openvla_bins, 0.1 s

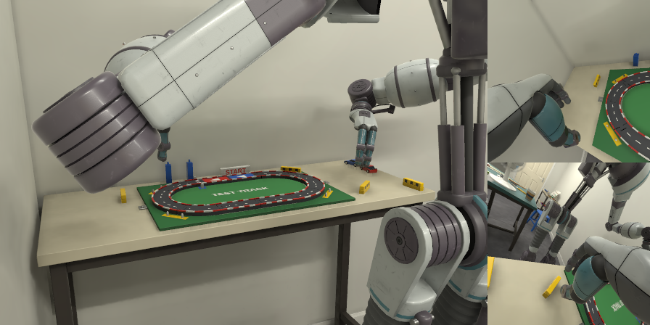R 364 -5 1360, -12 99 -2, -20 -5 -98, 33, tips 21 32 153, 30 84 154, 6 86 154. L -234 -25 1062, 2 97 24, 92 8 -39, 70, tips 21 -13 153, 30 -103 155, 6 -103 154. Base. Camera 418, -1 -97 -25

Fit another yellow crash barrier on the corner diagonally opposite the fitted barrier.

128 127 127 137 103 123 64 128 130 128 128 128 128 128 129 128 128 128 128 128 128 128 150 128 128 128 128 128 128 128 128 128 128 128 128
